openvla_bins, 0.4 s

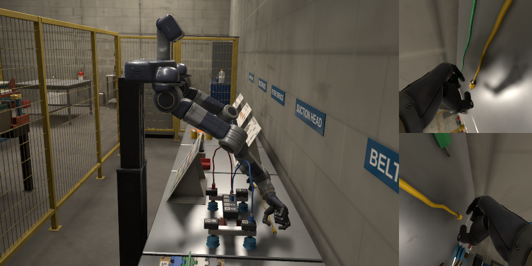R 305 389 1376, -38 76 -52, 91 21 -36, 18, tips 17 24 107, 17 70 108, 6 43 74, -10 40 66, -22 39 60. L 304 274 1853, -20 43 88, -98 -8 -18, 17, tips 17 -25 106, 17 -69 108, 7 -43 74, -10 -40 66, -22 -39 60. Base. Camera 1569, 2 -97 -23

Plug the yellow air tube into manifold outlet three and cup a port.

128 144 132 128 128 128 47 128 128 128 128 128 128 128 128 128 128 128 128 128 128 128 128 144 131 128 129 128 45 128 128 128 128 128 128 128 128 128 128 128 128 128 128 128 128 128 128
